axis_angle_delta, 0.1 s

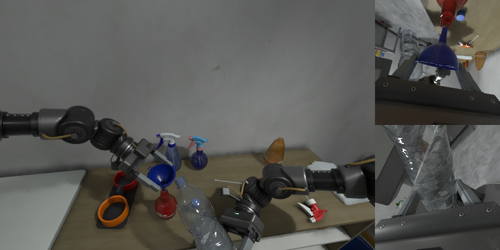R 285 -68 134, -83 54 -14, 46 54 -71, 77. L 450 117 220, -18 -80 -57, 98 -21 0, 83. Camera 130 9 629, 83 8 -56, 10 -100 0

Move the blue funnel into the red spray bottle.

right position: 0.0 0.0 0.2; rotation: 0.16 0.99 0.04 0.5; gripper: 7.1
left position: 0.0 -0.1 -0.7; gripper: 8.1
